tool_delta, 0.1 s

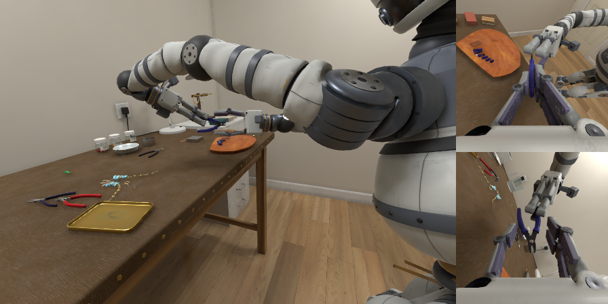R -38 121 710, -100 -7 -5, 5 -94 33, 55. L -97 100 692, 78 54 31, 51 -26 -82, 9. Camera 260, -2 30 95, 100 6 0

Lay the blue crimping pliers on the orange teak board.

R500500500500500500460 L500500500500500500491
